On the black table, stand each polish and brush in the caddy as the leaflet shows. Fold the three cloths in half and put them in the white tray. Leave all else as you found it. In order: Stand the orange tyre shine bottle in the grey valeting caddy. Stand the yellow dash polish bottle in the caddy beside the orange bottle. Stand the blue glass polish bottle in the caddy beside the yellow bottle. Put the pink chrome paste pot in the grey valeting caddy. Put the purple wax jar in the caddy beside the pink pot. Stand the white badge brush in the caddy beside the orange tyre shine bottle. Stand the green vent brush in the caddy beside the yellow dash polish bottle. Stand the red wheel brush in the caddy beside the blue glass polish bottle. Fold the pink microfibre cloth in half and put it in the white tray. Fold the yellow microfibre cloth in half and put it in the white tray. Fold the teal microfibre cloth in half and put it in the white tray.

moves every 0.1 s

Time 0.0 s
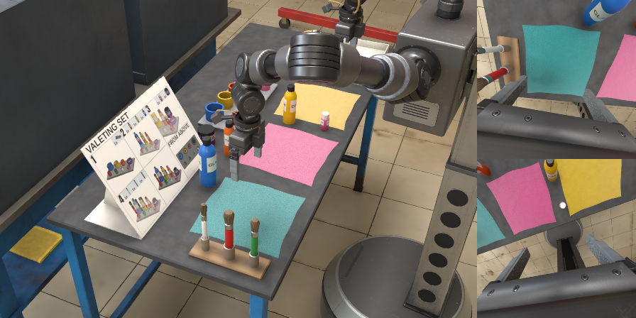C537 R581701642500600500551500586110e598620701 L505734548500600500551500586110e538631507

hold
R500501501500501500500
R500504502500503500494e502498500
R499509503500507500500e503496500
R498513505500510500495e503496500
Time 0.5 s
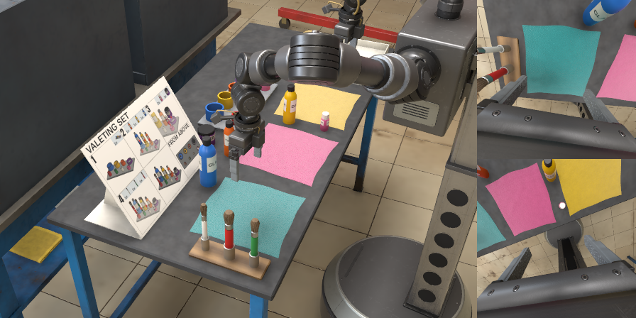C537 R581703642500600500555500584104e599619701 L505734548500600500551500586110e538631507

R498517507500514500500e500501502
R497519508500516500495
R497521508500517500500
R496521508500517500495
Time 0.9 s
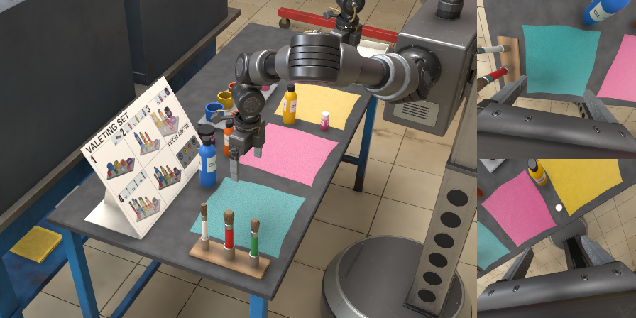C537 R580710645500600500571500571094e597622702 L505734548500600500551500586110e538631507

R497521508500517500500
R497521508500517501495
R497521508500517501500
R497521509500517500494
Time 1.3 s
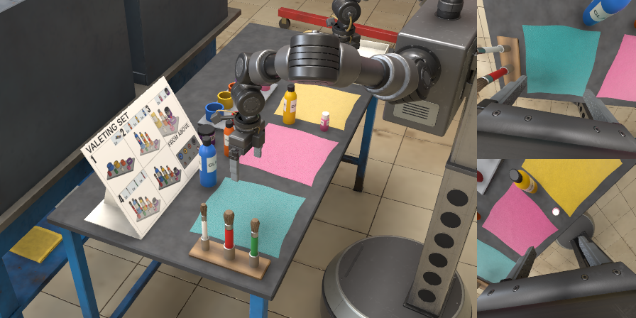C537 R579718648500600500585500552084e594628704 L505734548500600500551500586110e538631507

R497521508500517500500
R497522508500517500495
R497522508500517500500
R497521509500517500495
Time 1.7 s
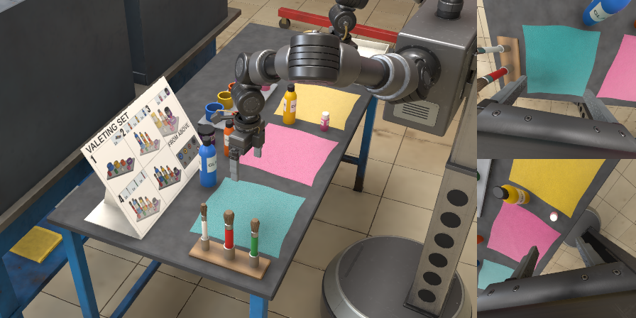C537 R577727651500600500595500532073e591635707 L505734548500600500551500586110e538631507

R497520508500517500500
R497519507500517501495
R497517507500517501500
R498516506500517500495
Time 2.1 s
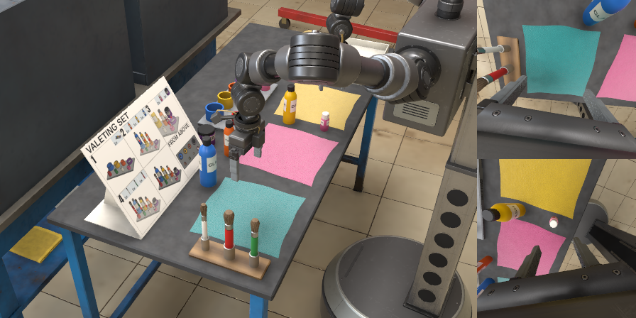C537 R576735654500600500600500508063e590642709 L505734548500600500551500586110e538631507

R498514505500516500500
R499513504500516500500
R498517504500514500500e497511502
R498525506500511500500
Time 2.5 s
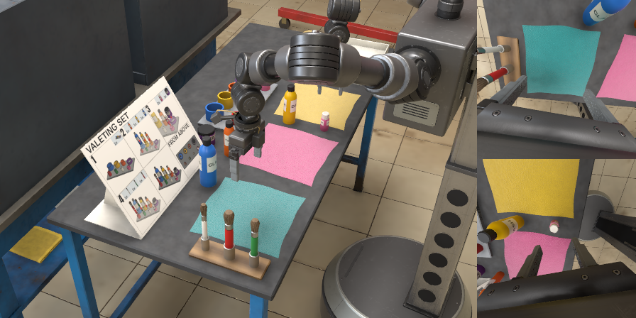C537 R575740656500600500599500487058e588647711 L505734548500600500551500586110e538631507

R498531506
R498534505500502500497
R499530504500500500497
R499523502
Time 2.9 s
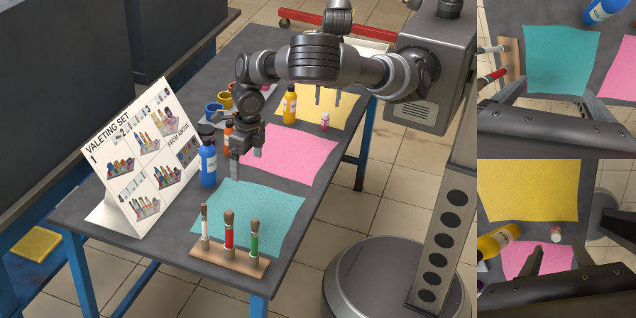C537 R575753658501600500598499482055e586657711 L505734548500600500551500586110e538631507

R500513501500500501500
hold
hold
hold
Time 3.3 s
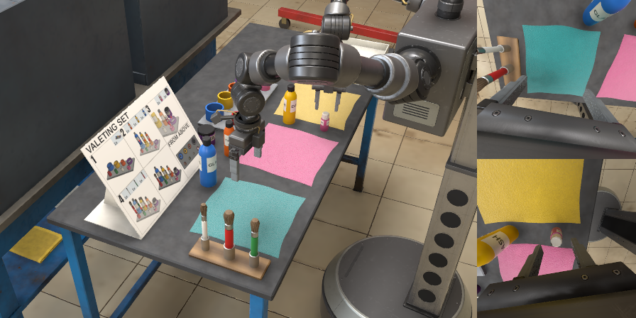C537 R575756658500600500598500482055e586660711 L505734548500600500551500586110e538631507

R500506500
R500514500
R500523500
R500527500
